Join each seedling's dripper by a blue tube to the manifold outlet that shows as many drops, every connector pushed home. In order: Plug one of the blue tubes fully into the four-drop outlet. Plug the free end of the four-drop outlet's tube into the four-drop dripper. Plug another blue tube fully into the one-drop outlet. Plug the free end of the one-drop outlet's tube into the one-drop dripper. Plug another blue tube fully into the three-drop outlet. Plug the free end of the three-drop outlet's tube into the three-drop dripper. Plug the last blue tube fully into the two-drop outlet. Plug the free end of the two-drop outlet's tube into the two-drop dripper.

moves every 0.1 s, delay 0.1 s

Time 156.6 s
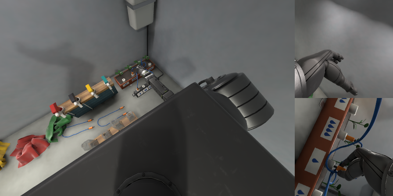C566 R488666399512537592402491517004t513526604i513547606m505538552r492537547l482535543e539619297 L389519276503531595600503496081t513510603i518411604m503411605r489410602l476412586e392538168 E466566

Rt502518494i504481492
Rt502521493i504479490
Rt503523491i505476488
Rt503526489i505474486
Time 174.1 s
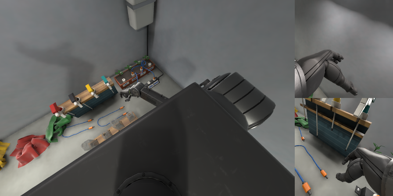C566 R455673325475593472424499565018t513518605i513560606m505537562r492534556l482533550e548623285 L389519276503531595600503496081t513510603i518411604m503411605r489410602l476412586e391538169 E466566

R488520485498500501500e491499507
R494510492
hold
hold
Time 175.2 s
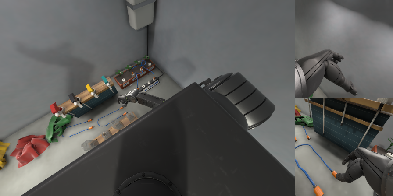C566 R449682319474591469424500565018t513518605i513560606m505537562r492534556l482533550e544622288 L389519276503531595600503496081t513510603i518411604m503411605r489410602l476412586e391538169 E466566

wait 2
R501502499501500501500
R500506498
R499513497502501502500
R499519497503502503500
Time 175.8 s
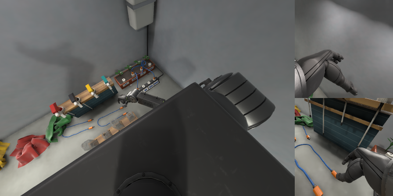C566 R449682319473591469424499565018t513518605i513560606m505537562r492534556l482533550e544622288 L389519276503531595600503496081t513510603i518411604m503411605r489410602l476412586e391538169 E466566

R499521496503502504500
R499520496
R499516497
R499513498501501501500
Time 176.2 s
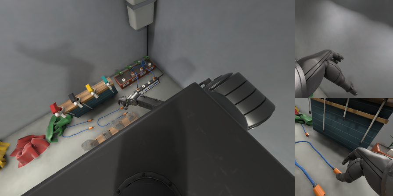C566 R448690318469591472425495566018t513518605i513560606m505537562r492534556l482533550e542623286 L389519276503531595600503496081t513510603i518411604m503411605r489410602l476412586e391538169 E466566

R500509499
R500505499t500503500i500497500m501500500
R501503499t500506500i500494500
hold
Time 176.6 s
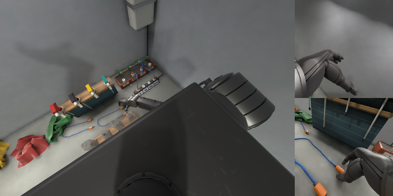C566 R448693318468591473426494567017t513518605i513559606m505537562r492534556l482533550e540623286 L389519276503531595600503496081t513510603i518411604m503411605r489410602l476412586e391538169 E466566

Rt500506500i500494500
R500502500t499506500i500494500
Rt499506500i500494500
Rt499507500i501494500
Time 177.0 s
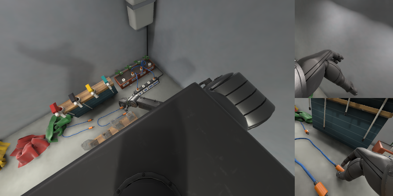C566 R448693318469591473426494567009t514522605i513551606m506537562r492534556l482533550e540623287 L389519276503531595600503496081t513510603i518411604m503411605r489410602l476412586e391538169 E466566

R500501500t499508499i501494500
R500499500t499504499
R500496500t499510497i501491497m500500499r500500499l500500499
R501493500t500515495i503485493m500500497r500500497l500500498
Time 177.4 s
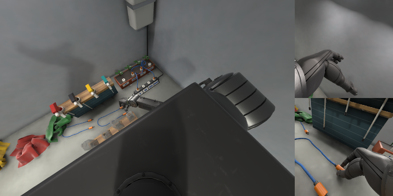C566 R448693318469591473426494567005t514525605i513548607m506537562r492534556l482533550e540623286 L389519276503531595600503496081t513510603i518411604m503411605r489410602l476412586e391538169 E466566

R501492500t501517494i503485493
R502494499t501511497i501490496m500500497l501500498
R501496499t502509498i500492497m500500497r500500498l501500498
Rt503508498i500492497r500500498
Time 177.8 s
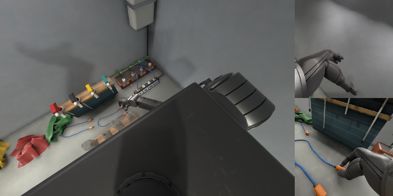C566 R448691318468591473426494567003t512527605i515547606m506537559r492534553l482533548e541623285 L389519276503531595600503496081t513510603i518411604m503411605r489410602l476412586e392538169 E466566

Rm500500497r500500498l500500498
Rt502509497r500500498l500500498
hold
Rm500500498r500500498l500501499
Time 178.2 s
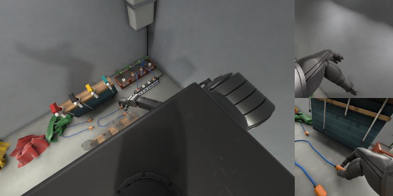C566 R448690318468591473426494567004t514526605i513547606m506537556r492534551l482533546e541623285 L389519276503531595600503496081t513510603i518411604m503411605r489410602l476412586e392538169 E466566

hold
hold
hold
R505497501t502511497i501491497r499501499l500501499
R509495503t502512497i502489496
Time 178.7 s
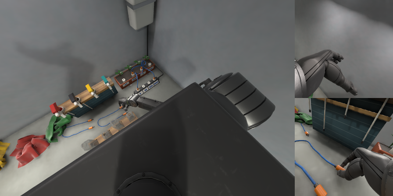C566 R448690318468591473426494567004t514526605i513547606m506537554r492534549l482534545e542623285 L389519276503531595600503496081t513510603i518411604m503411605r489410602l476412586e391538169 E466566

R518492507t502513497m500501499r500501499l500501499
R527490511r500501499l500501499
R538489515
R547490519
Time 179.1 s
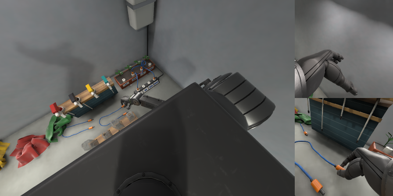C566 R455687321468591474426494567004t514526605i514548606m506538553r492535548l482535543e549622287 L389519276503531595600503496081t513510603i518411604m503411605r489410602l476412586e392538169 E466566

R552491521t502513496i502487495r500501499
R553493522t502516495i502485494
R553494521500501499500t503518493i503483492
R553495521501503499500t503520492i504481491
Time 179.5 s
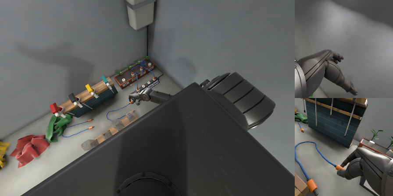C566 R472685328468591474426494567003t514527605i513547605m506538553r492536547l482535543e564618293 L389519276503531595600503496081t513510603i518411604m503411605r489410602l476412586e391538168 E466566

R554496521502505498500t502513496i502488495m500500499
R554497521502506498500
R554498521502507498500
R554499521503508497500t502512496i502489496
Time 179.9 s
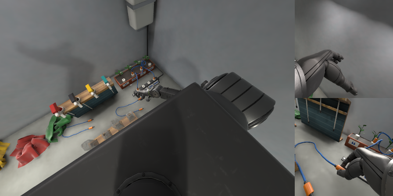C566 R490684335469592478430494571003t515527605i513547605m506538552r492536547l482535543e577612295 L389519276503531595600503496081t513510603i518411604m503411605r489410602l476412586e391538169 E466566

R554500521503508497500
R553500521503509497500t501513496i502488496
R553500521503509497500t501512497i502489496
R553501521503509496500
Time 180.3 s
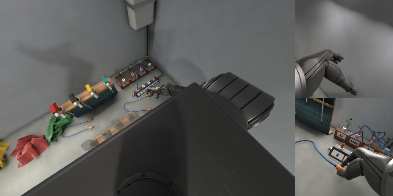C566 R505684342470594483437494577003t515527605i513548606m506538552r492536547l482535543e584607294 L389519276503531595600503496081t513510603i518411604m503411605r489410602l476412586e391538169 E466566

R554502521503509496500
R553503521503510496500
R553504521503511496500
R553505521503511495500t501513496i502487495
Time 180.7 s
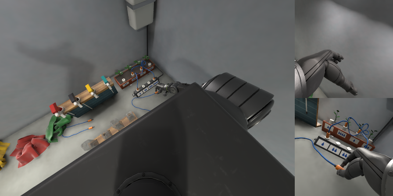C566 R523685349473596489445494583003t515527605i514548606m506538552r492536547l482535543e591601295 L389519276503531595600503496081t513510603i518411604m503411605r489410602l476412586e391538169 E466566

R553506520503511495500t501512496i502489495
R551507520503511494500
R546509518503511495500t501513496i501488495
R539510516503510495500
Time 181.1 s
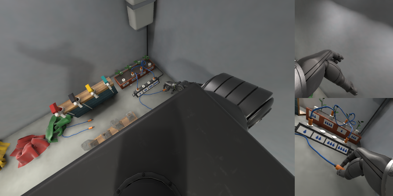C566 R542687357478597496457494590003t515527605i514548605m506538552r492536547l482535543e595597294 L389519276503531595600503496081t513510603i518411604m503411605r489410602l476412586e391538169 E466566

R528510511502508496500t501515495i502485495
R518509506501505497500t502517494i503483493
R509505503t502515495i503485494
R505502501t501511497i501489496
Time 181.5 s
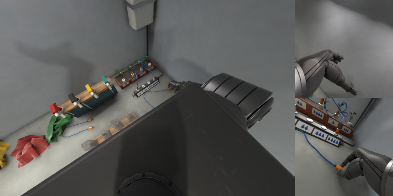C566 R550690361481598499463494593003t515527605i515547606m506538552r492536547l482535543e595598293 L389519276503531595600503496081t513510603i518411604m503411605r489410602l476412586e391538169 E466566

Ri499488495
Ri500489495
R500500499t502512496i502489496
hold
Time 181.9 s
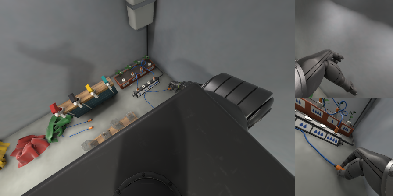C566 R550691361481598499464494593003t514526605i513547605m506538552r492536547l482535543e595598293 L389519276503531595600503496081t513510603i518411604m503411605r489410602l476412586e391538169 E466566

R500500499500501500500
hold
hold
hold
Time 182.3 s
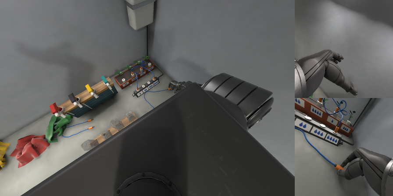C566 R550691361481598499464494593003t515527605i513548606m506538552r492536547l482535543e594599292 L389519276503531595600503496081t513510603i518411604m503411605r489410602l476412586e391538169 E466566

hold
hold
hold
R499499499
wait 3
